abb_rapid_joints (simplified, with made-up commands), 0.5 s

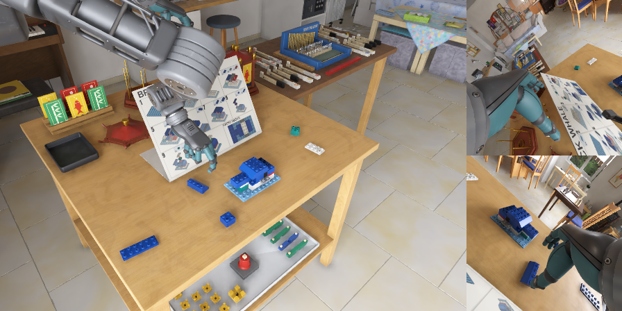R joints 56 44 -110 105 35 -92 160, 363 -272 102, 0 0 -100, 21 -98 0, 80, tips 15 -1 125, 23 94 125, 6 94 125, -10 40 66. L joints 69 17 -84 112 34 -97 88, 455 -51 378, 0 0 -100, -100 0 0, 96, tips 15 12 123, 21 -106 124, 4 -106 125, -13 -107 122. Torso joints 537. Base. Camera -68 -932 747, 51 59 -62, 76 -65 0
T_ROB_R: MoveAbsJ [56.2,43.6,-110.4,104.8,34.9,-92.5,159.5], v10, fine, tool0;
T_ROB_R: g_MoveTo 80.4;
T_ROB_R: Set_thumb [15.2,-1.1,124.5];
T_ROB_R: Set_index [23.3,94.5,125.4];
T_ROB_R: Set_middle [6.4,94.3,125.2];
T_ROB_R: Set_ring [-9.9,40.1,65.7];
T_ROB_L: MoveAbsJ [69.0,17.2,-83.7,112.1,33.9,-97.3,87.6], v10, fine, tool0;
T_ROB_L: g_MoveTo 96.0;
T_ROB_L: Set_thumb [15.1,12.0,123.1];
T_ROB_L: Set_index [21.1,-105.7,124.2];
T_ROB_L: Set_middle [4.0,-106.3,125.3];
T_ROB_L: Set_ring [-12.5,-106.8,121.6];
Set_torso [537.3];
Set_base [0.0,0.0,0.0];

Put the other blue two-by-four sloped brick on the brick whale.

T_ROB_R: MoveAbsJ [56.1,43.7,-110.5,104.8,34.9,-92.5,159.6], v30, fine, tool0;
T_ROB_R: g_MoveTo 80.7;
T_ROB_R: Set_thumb [15.2,-1.2,124.7];
T_ROB_R: Set_index [23.2,95.1,125.3];
T_ROB_R: Set_middle [6.4,94.3,125.3];
T_ROB_R: Set_ring [-9.9,40.1,65.8];
T_ROB_L: MoveAbsJ [68.9,17.2,-83.7,112.1,33.9,-97.3,87.7], v30, fine, tool0;
Set_base [-15.7,-0.9,0.1];
